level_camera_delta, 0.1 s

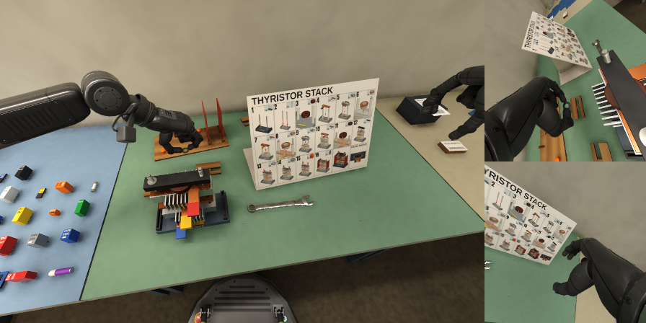R 404 249 303, 0 100 0, 0 0 100, 62, tips 15 8 124, 23 85 125, 6 85 126, -10 41 66, -21 39 59. L -156 397 353, 0 100 1, -91 0 -40, 6, tips 18 -31 107, 19 -60 108, 6 -44 66, -10 -42 59, -22 -41 53. Base. Head 0 48. Camera 566, 0 78 62, 100 0 0

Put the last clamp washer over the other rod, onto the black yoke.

R500500500500500500501t500500500r500500499l500500499 L527467458499512500494t500498498i500504498m500500499r500499499l501500500 B500500500 E501500
